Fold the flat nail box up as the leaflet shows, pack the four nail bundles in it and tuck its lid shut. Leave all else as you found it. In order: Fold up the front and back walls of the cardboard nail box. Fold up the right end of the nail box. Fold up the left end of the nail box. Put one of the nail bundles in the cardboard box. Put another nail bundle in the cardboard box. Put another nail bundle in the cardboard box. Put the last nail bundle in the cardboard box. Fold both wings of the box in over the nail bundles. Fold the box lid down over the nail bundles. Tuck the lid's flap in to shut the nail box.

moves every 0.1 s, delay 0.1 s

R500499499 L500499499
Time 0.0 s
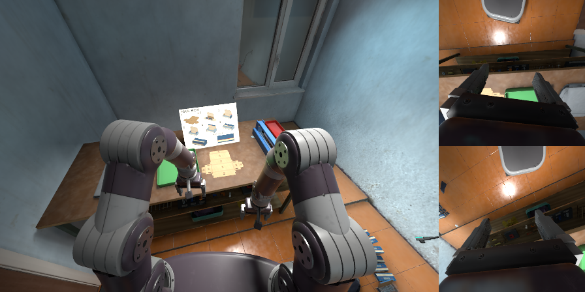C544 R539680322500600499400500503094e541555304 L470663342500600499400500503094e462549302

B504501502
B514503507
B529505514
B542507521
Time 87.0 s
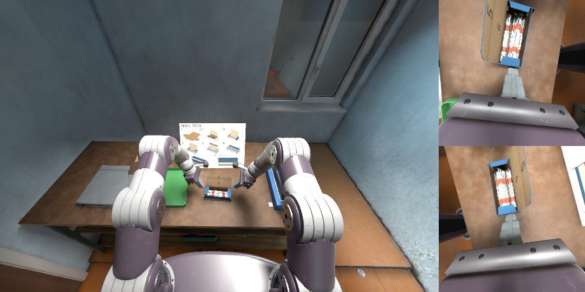C544 R524687367453588506511500599000e550578324 L474690368534593487489491401000e454582331

hold
hold
L500499499500500501500
L500499499
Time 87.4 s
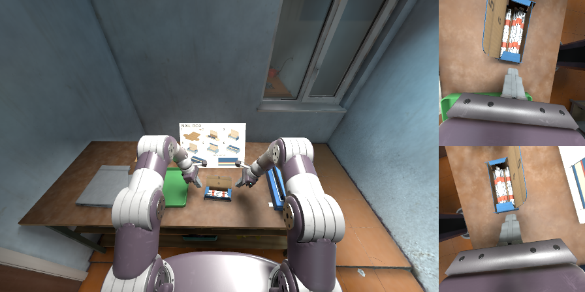C544 R525687367453588505511500599000e551578324 L473690368533593487489490401000e454582331

hold
R500500500
hold
hold
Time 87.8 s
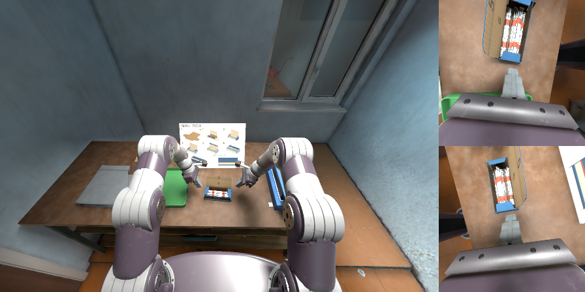C544 R525687367453588505511500599000e551579324 L473690368533594487489490401000e454582331

hold
R502494520500500502500
R501491538500500503500 L500499499500500500540
R486493538 L500499500500500500540
R468497524501500501500 L500500500500500500540
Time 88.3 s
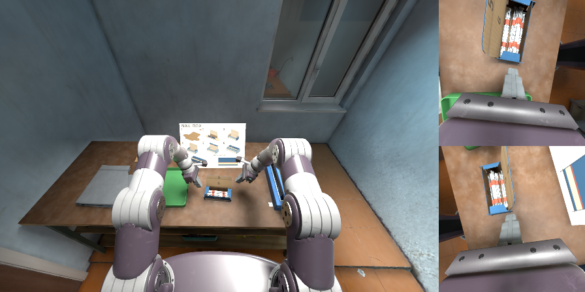C544 R525686375452587505511500599000e551582327 L473690368533594487489490401006e454582331

R463499502501500501500 L499499498500500500540
R470501482 L499499497500500500535
R482504468 L500498498
R491507464
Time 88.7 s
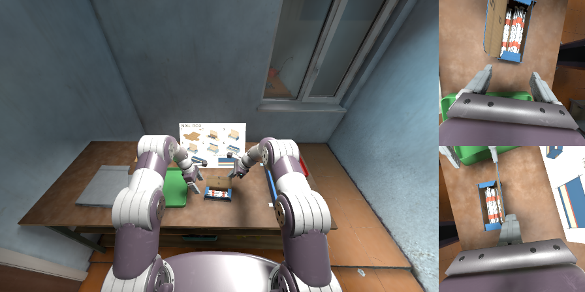C544 R512686376451587505511500599000e544582326 L473690367533594487489490401081e455582331

R496515466
R497523471 L503500499
R498526480 L513503498
R499524487 L525506497
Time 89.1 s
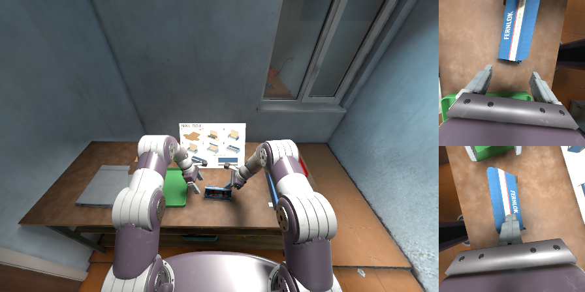C544 R510693364451587506511500599000e542584325 L474690368533594487489490401081e456582331

R500515494 L531508496
L531509496
L523511496
L514512497
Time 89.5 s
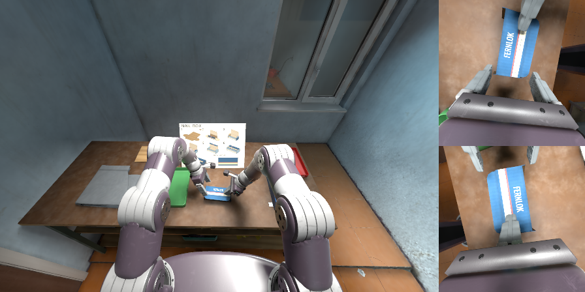C544 R509699362451587505511500599000e541587326 L485693367532594486489489401081e462584331

L507509498500500499500
hold
hold
hold
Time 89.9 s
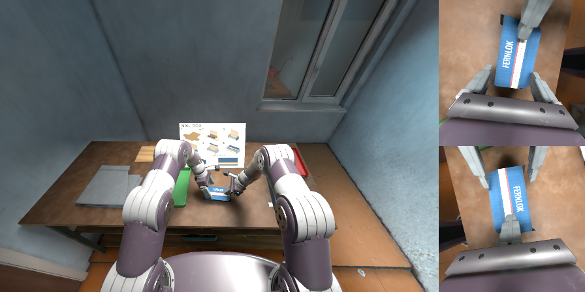C544 R510698362451587505511500599000e542587326 L489697366533593486489489401081e464588332

hold
L499505500
L499512500
L499513500500501500500
L500511500
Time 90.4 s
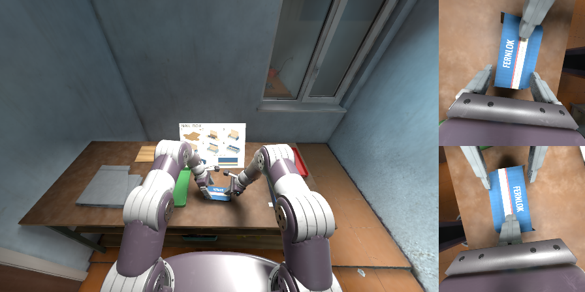C544 R509698362451587505511500599000e542587326 L488700366533593486489489401081e464591333

R500498499 L500511499
R500496500 L499511499501500500497
R500495500 L499509499
R500494500 L500503500501500500497
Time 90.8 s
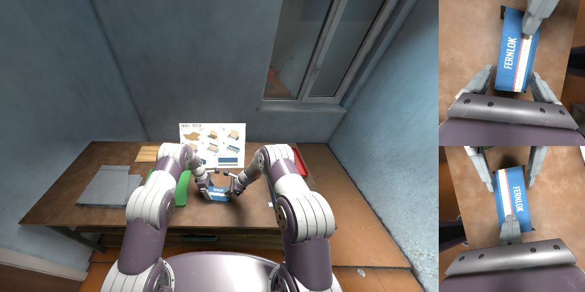C544 R509698362451587505511500599000e542586326 L488703367533593485488489401078e464593334

R500493499 L500495500
R500491499 L501489499501500500497
R500490499 L500486499
R500490498 L500487499501500500497
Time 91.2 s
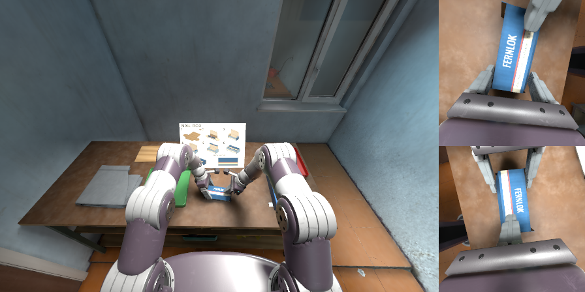C544 R510695362451587505511500599000e542584325 L488703366533593486488489401074e464592334

L500490502
R500497499 L501495503500500500497
L501498503
L500499501500500500497
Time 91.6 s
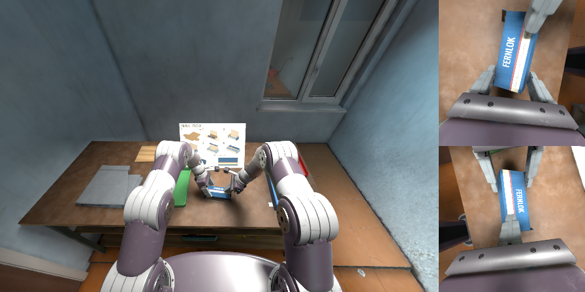C544 R510693362451587505511500599000e542582324 L489699368533593486488490401069e464590333

hold
L500500499500500500497
hold
L500500498500500500497
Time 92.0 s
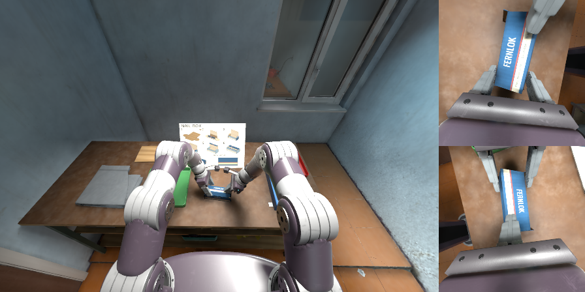C544 R510693362451587505511500599000e542582324 L489699368533593486488490401065e464590333

hold
L500499498500500500497
hold
L500499499500500500497
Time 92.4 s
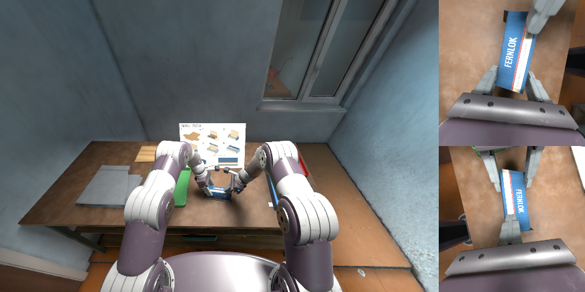C544 R510693362451587505511500599000e542582324 L489699368533594486488490401060e464590333

hold
L500499499500500500497
hold
hold
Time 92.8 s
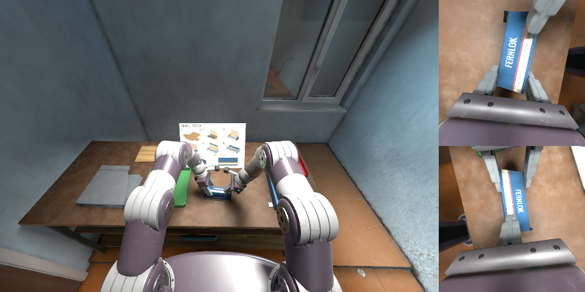C544 R510693362451587505511500599000e542582324 L489699368533594486488490401057e464590333

hold
R500503499
R500508499
R500511499
R500512500 L500499499499500500496
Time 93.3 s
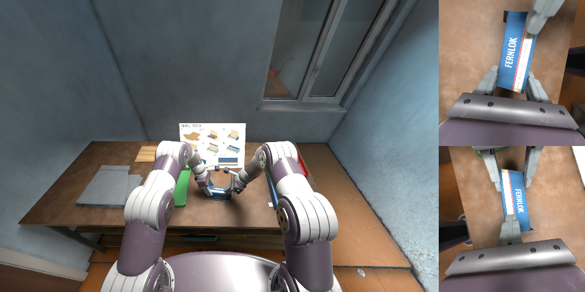C544 R510694362450587505511500599000e542584325 L489699368533594487488490401058e464590334

L500499499499500500508
R499507500 L500499499498499499525
R499507500
R500505500
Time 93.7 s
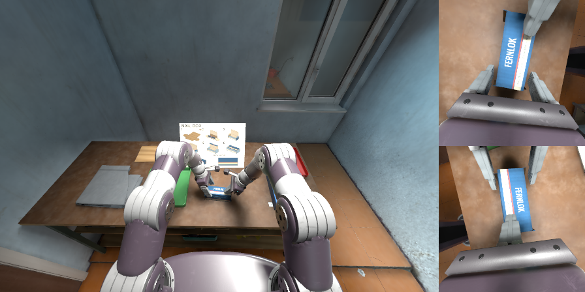C544 R510697362450587505511501599000e542586326 L489699368533594487488491401084e464590333

R500504498
R500504498
R500503498
R501500499 L499497499
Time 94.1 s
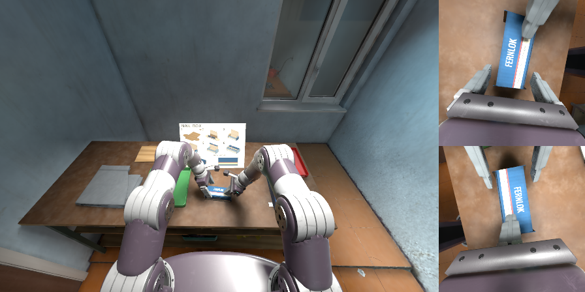C544 R509699362451587505511500599000e542587326 L488699368533593486488490401084e464590333

R504490501 L496489497
R508479503 L491479496
R514472502 L484473497
R520471500500500500540 L478471499500500500510
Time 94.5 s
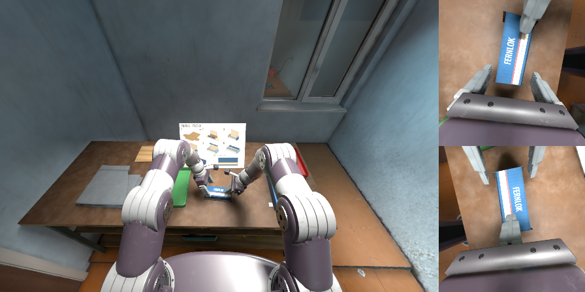C544 R512694363450587506511500599000e544582324 L486694367533593486488490401084e461584331

R527471497500500500540 L473471501
R529472496500500500540 L472473502
R519482497500500500540 L481483501
R507493498499499500540
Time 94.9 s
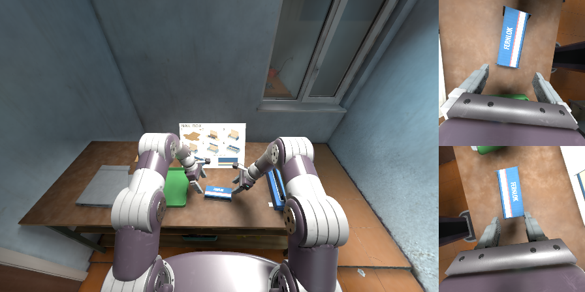C544 R521684363450587506511500599052e550575321 L476684368534593487489490401094e456578329

R501500499499499500514
L500499500
hold
hold
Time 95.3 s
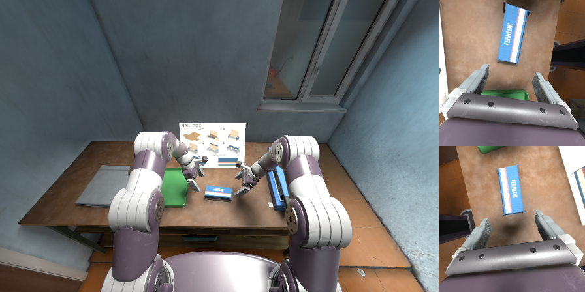C544 R523682362450587505511500599094e551574321 L474682368533593486488489401094e455577328

hold
hold
hold
hold
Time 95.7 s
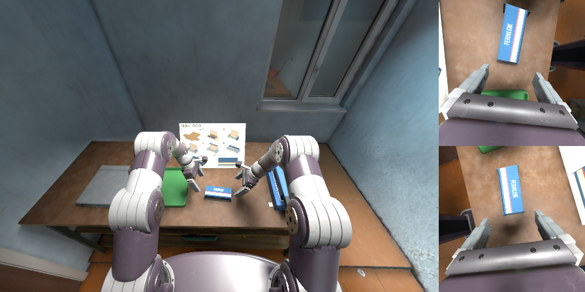C544 R523682362450587505511500599094e551574321 L474682368533593486488489401094e455577329

hold
hold
hold
hold
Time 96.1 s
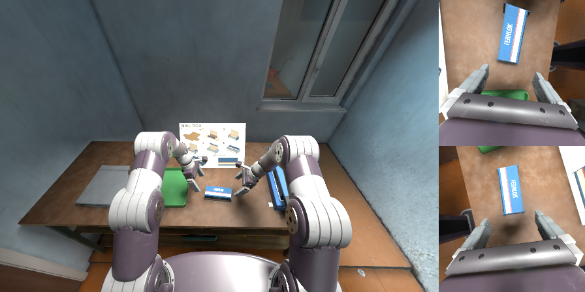C544 R523682362450587505511500599094e551574321 L474682368533593486488489401094e455577329

hold
hold
hold
hold
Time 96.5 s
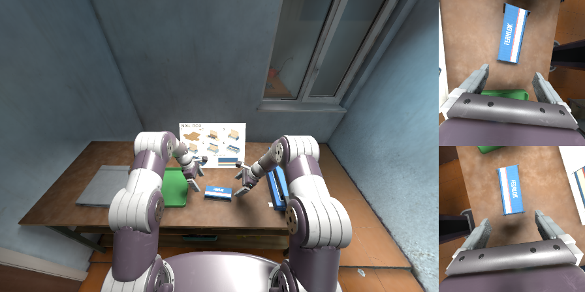C544 R523682362450587505511500599094e551574321 L474682368533593486488489401094e455577329

done
